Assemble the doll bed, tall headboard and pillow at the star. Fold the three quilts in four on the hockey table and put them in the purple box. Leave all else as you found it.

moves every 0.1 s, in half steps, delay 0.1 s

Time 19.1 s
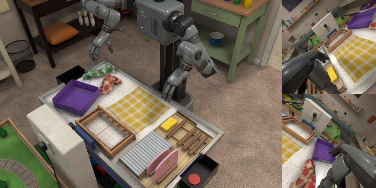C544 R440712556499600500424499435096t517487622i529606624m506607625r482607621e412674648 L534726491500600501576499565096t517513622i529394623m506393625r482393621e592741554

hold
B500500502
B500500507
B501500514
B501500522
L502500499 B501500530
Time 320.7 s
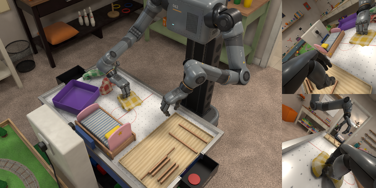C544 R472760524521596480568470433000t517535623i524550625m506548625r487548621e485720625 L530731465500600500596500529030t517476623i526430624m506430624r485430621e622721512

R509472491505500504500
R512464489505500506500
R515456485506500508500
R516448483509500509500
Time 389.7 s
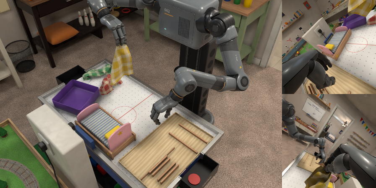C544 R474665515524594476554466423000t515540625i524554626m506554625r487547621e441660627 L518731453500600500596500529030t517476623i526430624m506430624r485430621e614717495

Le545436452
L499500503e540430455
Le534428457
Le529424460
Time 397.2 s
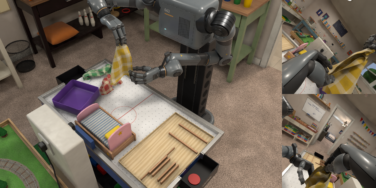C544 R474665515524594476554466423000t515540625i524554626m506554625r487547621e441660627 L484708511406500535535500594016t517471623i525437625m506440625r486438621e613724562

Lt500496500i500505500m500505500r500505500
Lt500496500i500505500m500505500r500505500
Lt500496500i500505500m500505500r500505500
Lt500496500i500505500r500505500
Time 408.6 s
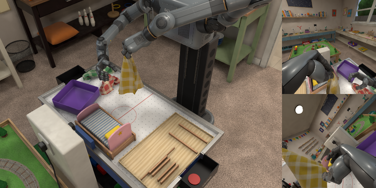C544 R453718524572502430430498428040t517519624i526575625m506575625r485575621e474703654 L481661489466582546580500560000t516462624i524450625m506452625r487453621e605600483

hold
hold
R500500500500502500500
hold
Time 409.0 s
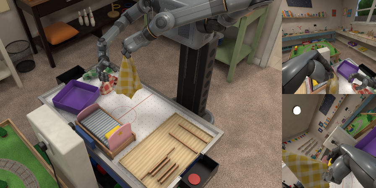C544 R453719524571500430430500429040t517519624i526575625m506575625r485575621e475704653 L480661489466582545580500560000t516462624i524450625m506452625r487453621e605601483

R500500500500500500500
hold
hold
hold
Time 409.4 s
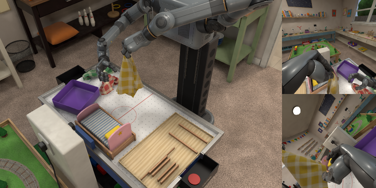C544 R453719524571500430430500429040t517519624i526575625m506575625r485575621e475704653 L480661489466582545580500560000t516462624i524450625m506452625r487453621e605601483

hold
hold
hold
hold
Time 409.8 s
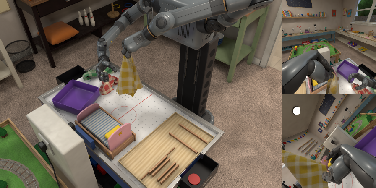C544 R453719524571500430430500429040t517519624i526575625m506575625r485575621e475704653 L480661489466582545580500560000t516462624i524450625m506452625r487453621e605601483

hold
hold
hold
hold
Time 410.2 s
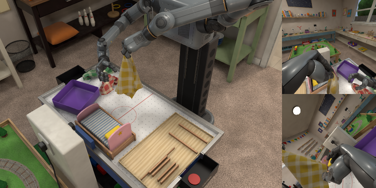C544 R453719524571500430430500429040t517519624i526575625m506575625r485575621e475704653 L480661489466582545580500560000t516462624i524450625m506452625r487453621e605601483

hold
hold
hold
hold
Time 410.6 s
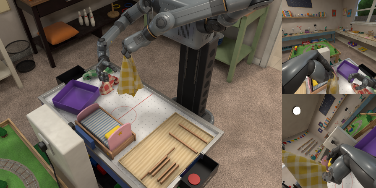C544 R453719524571500430430500429040t517519624i526575625m506575625r485575621e475704653 L480661489466582545580500560000t516462624i524450625m506452625r487453621e605601483

hold
hold
hold
hold
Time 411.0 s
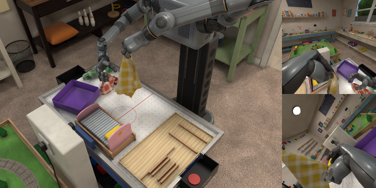C544 R453719524571500430430500429040t517519624i526575625m506575625r485575621e475704653 L480661489466582545580500560000t516462624i524450625m506452625r487453621e605601483

hold
hold
hold
hold
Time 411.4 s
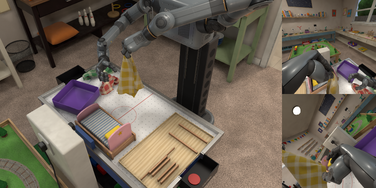C544 R453719524571500430430500429040t517519624i526575625m506575625r485575621e475704653 L480661489466582545580500560000t516462624i524450625m506452625r487453621e605601483

hold
hold
hold
hold
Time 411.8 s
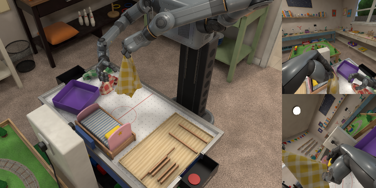C544 R453719524571500430430500429040t517519624i526575625m506575625r485575621e475704653 L480661489466582545580500560000t516462624i524450625m506452625r487453621e605601483

hold
hold
hold
hold
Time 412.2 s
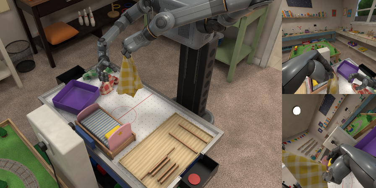C544 R453719524571500430430500429040t517519624i526575625m506575625r485575621e475704653 L480661489466582545580500560000t516462624i524450625m506452625r487453621e605601483

hold
hold
hold
hold
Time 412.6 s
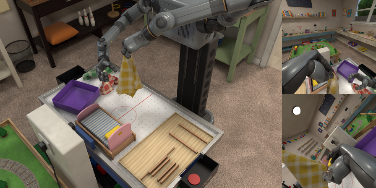C544 R453719524571500430430500429040t517519624i526575625m506575625r485575621e475704653 L480661489466582545580500560000t516462624i524450625m506452625r487453621e605601483

hold
hold
hold
hold
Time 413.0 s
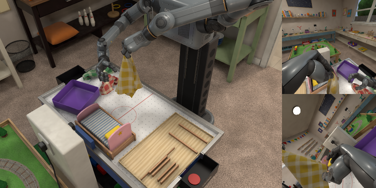C544 R453719524571500430430500429040t517519624i526575625m506575625r485575621e475704653 L480661489466582545580500560000t516462624i524450625m506452625r487453621e605601483

hold
hold
hold
R503500501500502500500 L500500500496498497500
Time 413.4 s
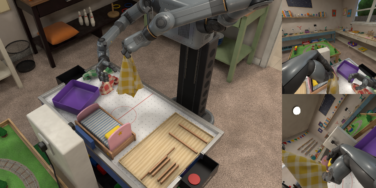C544 R453719524571500430430500429040t517519624i526575625m506575625r485575621e475704653 L480661489466582545580500560000t516462624i524450625m506452625r487453621e605601483

R507498501500504500500 L500500500494496497500e498498501
R511498503500504500500 L499498503492492493500
R513498504500506500500 L502498504489488492500e494492505
R516500505500508500500 L500498504486486491500e491494505
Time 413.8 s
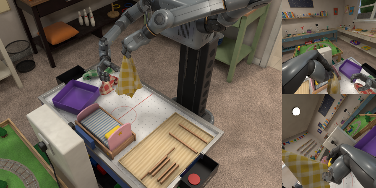C544 R454719524569500428428500431040t517519624i526575625m506575625r485575621e476704655 L480661489468586540577500563000t516462624i524450625m506452625r487453621e604600483

R521500505500510500500 L499498503486484490500e486494503
R521498505500512500500 L499498503483482489500e481494503
R521498505500512500500 L499498503480482488500e477492503
R521500505500510500500 L499500503482482487500e474492502
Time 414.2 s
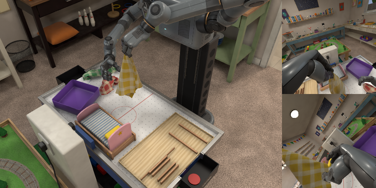C544 R459718525562500422422500438040t517519624i526575625m506575625r485575621e480703659 L480660489471593523568503573000t516462624i524450625m506453625r487453621e600598484

R521498505500510500500 L499500503483482489500e471490504
R521498505500510500500 L497498504483482489500
R523498506500510500500 L498498505483482489500
R522500507500510500500 L498500505483482489500
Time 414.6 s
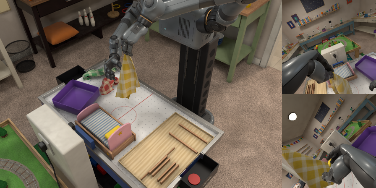C544 R463718526556500417417500444040t517519624i526575625m506575625r485575621e483702662 L480660489478597508558507581000t516462624i524450625m506453625r487453621e593595487

R521500505500510500500 L498500505483484489500
R521498505500512500500 L499500503482484487500
R521498505500512500500 L498498501482482487500
R521498505500510500500 L499500503483482489500
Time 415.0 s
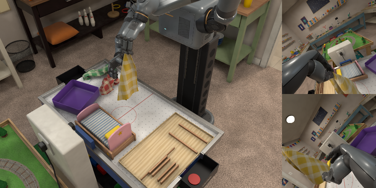C544 R467718527549500413413500451040t517519624i526575625m506575625r485575621e487701665 L480660490487599493548513587000t516462624i524450625m506453625r487453621e585590493

R521498505500510500500 L497500504483482489500e454492524
R522498504500510500500 L497500504483482489500e452500516
R522500504500510500500 L496502502485482488500
R521500505500510500500 L498502501484482486500
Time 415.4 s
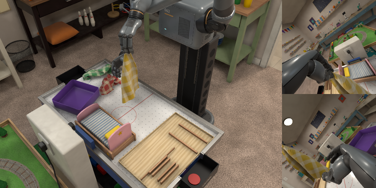C544 R471718528543500410410500457040t517519624i526575625m506575625r485575621e490701667 L480661490496598481539519590000t516462624i524450625m506453625r487453621e577589497

R521500505500512500500 L499500503482482487500
R518498504500510500500 L497498504484484490500
R515498503500508500500 L499500503487488493500
R512498501 L500502500490492494500
